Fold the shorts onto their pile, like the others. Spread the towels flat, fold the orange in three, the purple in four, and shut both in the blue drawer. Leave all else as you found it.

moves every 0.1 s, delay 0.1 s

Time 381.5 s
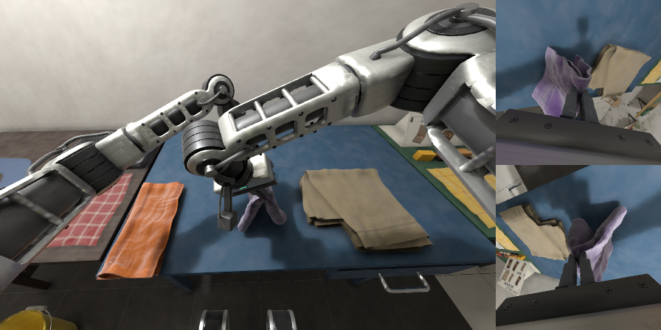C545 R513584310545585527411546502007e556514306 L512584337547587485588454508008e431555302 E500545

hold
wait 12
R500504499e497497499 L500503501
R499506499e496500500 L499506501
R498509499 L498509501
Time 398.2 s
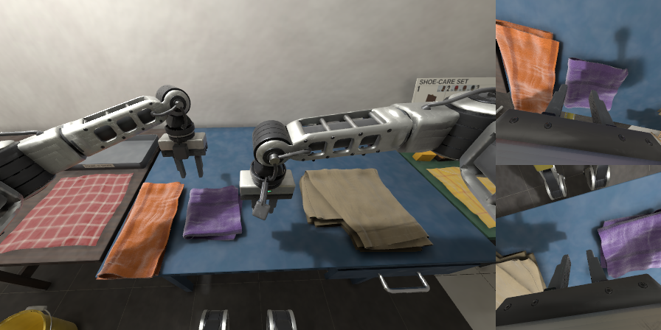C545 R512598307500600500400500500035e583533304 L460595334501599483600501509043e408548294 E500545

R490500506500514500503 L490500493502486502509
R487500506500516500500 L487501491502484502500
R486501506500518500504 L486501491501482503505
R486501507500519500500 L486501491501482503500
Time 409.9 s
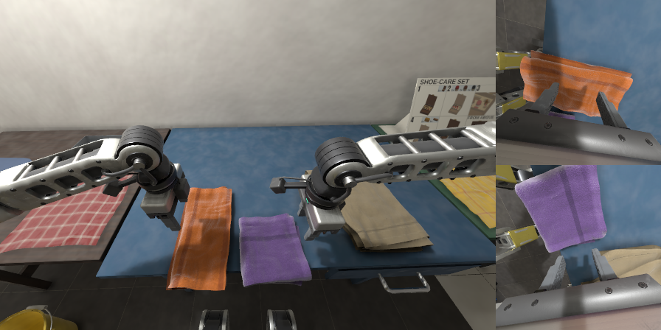C545 R538599297500600500496500600050e609532289 L459600305500600500495500600070e393555278 E500545

B494500527
B492500536
R499501501 L499500500 B489499544
B487499552
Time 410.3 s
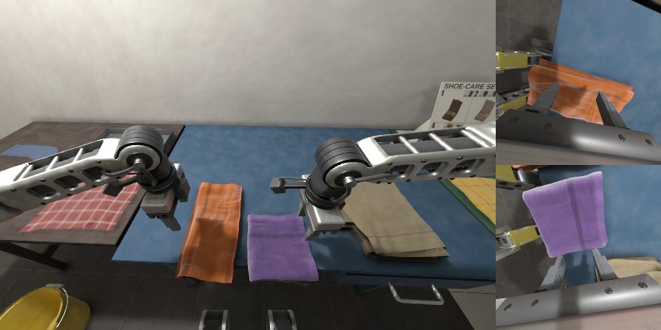C545 R538600297500600500496500600050e609532289 L459600305500600500495500600070e393555277 E500545

B486499559
B485499565
R500500500500499500500 B483499570
B482499574
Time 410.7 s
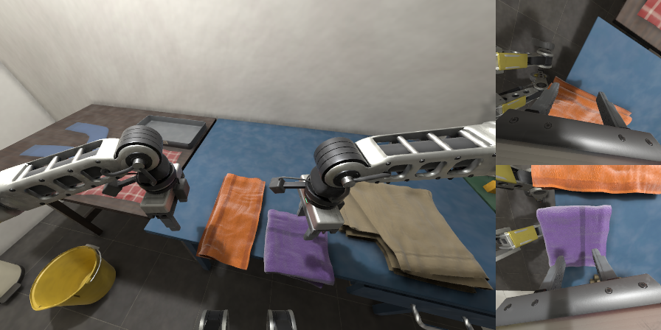C545 R538600297500600500495500600050e608532289 L459599305500600500495500600070e393555277 E500545

L499500499500499500500 B481499578
B481499580
B481499582
B480498582
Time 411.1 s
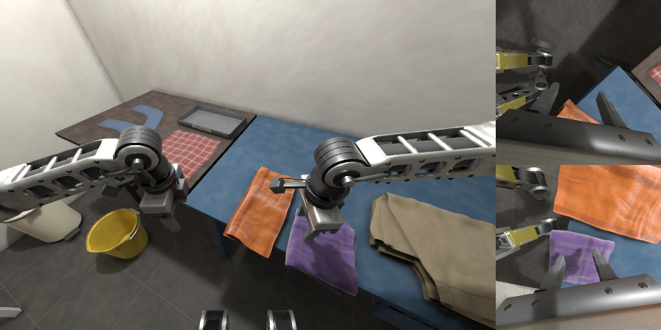C545 R538600297500600500495500600050e608532289 L459599305500600500494500600070e393555277 E500545

B480498581
B481498579
B482499576
B483499573
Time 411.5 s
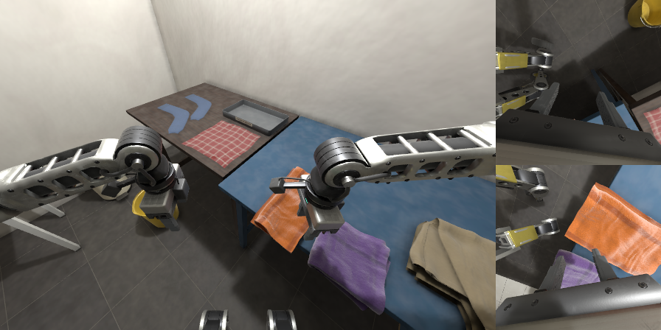C545 R538600297500600500495500600050e608532289 L459600305500600500494500600070e393555277 E500545

B484499568
L501500500 B485499562
B487499555
B489500548
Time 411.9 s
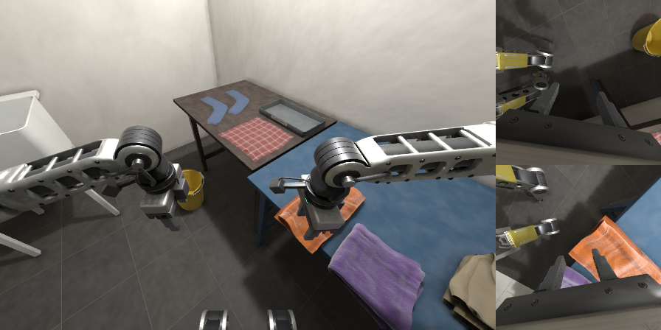C545 R538600297500600500495500600050e610532288 L459600305500600500495500600070e394555280 E500545

B490500540
L500500501 B492500531
B495500522
R501500500 L501500501 B497500513
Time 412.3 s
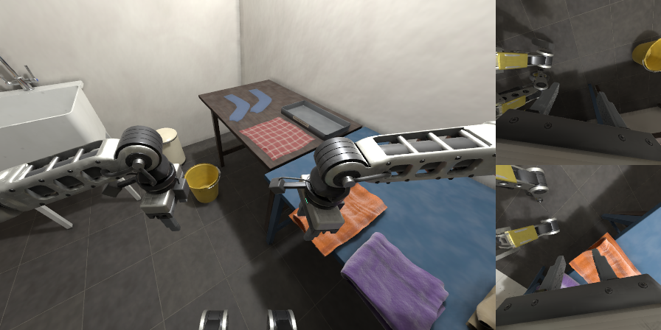C545 R538600297500600500495500600050e609532289 L459599305500600500494500600070e393555279 E500545

L501501501500501500500 B497500505
R501500500500501500500 B491500500
B480500499
B467500500
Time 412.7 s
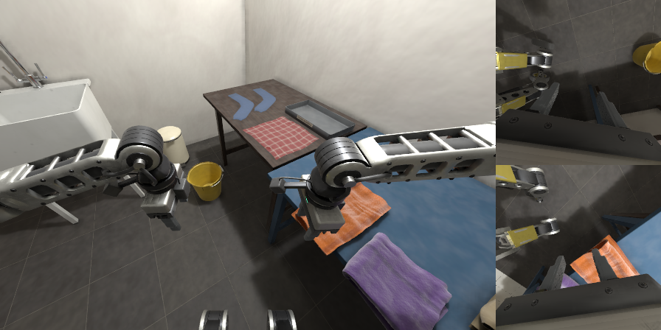C545 R538600297500600500495500600050e609532289 L459600305500600500495500600070e393555277 E500545

B456500500
L500499499 B447500500
B441500500
B437500501
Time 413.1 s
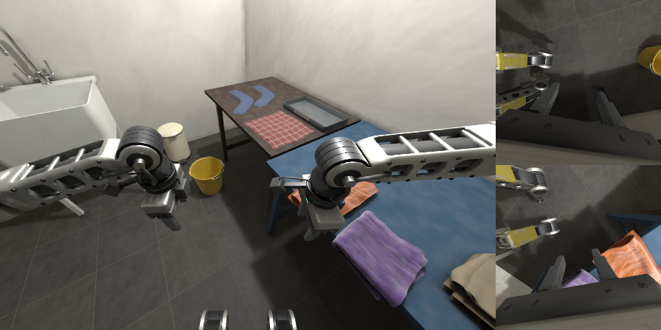C545 R538600297500600500496500600050e609532289 L459600305500600500495500600070e393555277 E500545

B436500501
B437500500
B442500500
R500500500 B450500500
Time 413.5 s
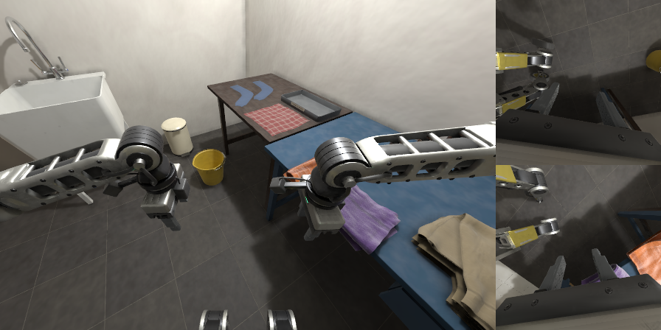C545 R538600297500600500496500600050e609532290 L459600305500600500495500600070e393556278 E500545

B459500500
B470500500
B482500500
B493500499
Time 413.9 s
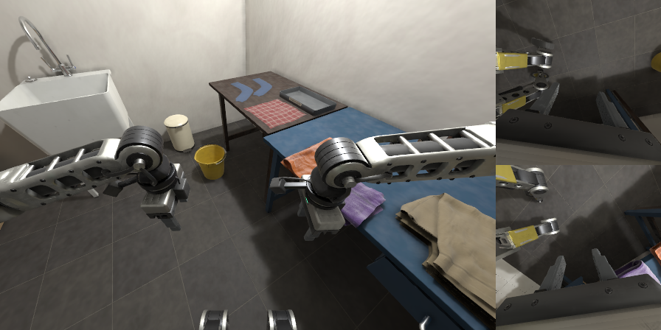C545 R538600297500600501496499600050e609532291 L459599305500600500495500600070e393556279 E500545

B499500494
B499500485
B495500475
B492500466
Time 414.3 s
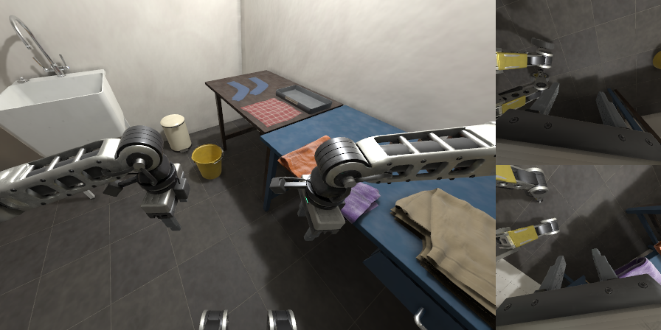C545 R538600297500600500496500600050e608532290 L459600305500600500495500600070e392555277 E500545

B491500458
L501500500 B490500450
R501500500 B488501442
B486501435
